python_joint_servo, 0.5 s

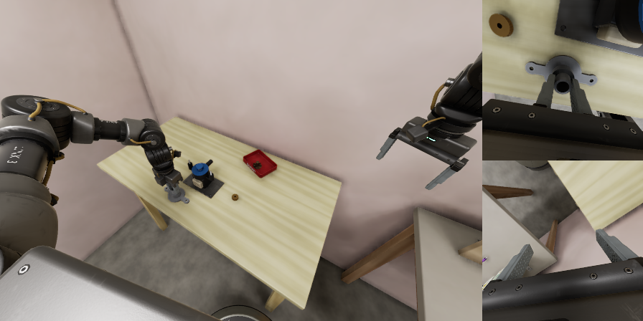R joints 130 26 -134 95 -63 33 -167, 558 -282 331, 0 0 -100, 64 77 0, 110. L joints 91 53 -122 95 -59 -2 -64, 483 436 44, 0 0 -100, -25 -97 0, 27. Torso joints 799. Base. Camera 128 25 677, 68 21 -71, 30 -95 0
right.servo_j([2.276, 0.458, -2.344, 1.657, -1.103, 0.583, -2.922])
right.gripper.move(0.110)
left.servo_j([1.589, 0.930, -2.134, 1.657, -1.023, -0.029, -1.111])
left.gripper.move(0.027)
torso.move(0.799)
base.move(0.000, 0.000, 0.000)

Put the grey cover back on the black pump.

right.servo_j([2.278, 0.459, -2.344, 1.658, -1.104, 0.583, -2.922])
left.servo_j([1.661, 0.938, -2.163, 1.696, -1.050, -0.004, -1.086])
left.gripper.move(0.016)
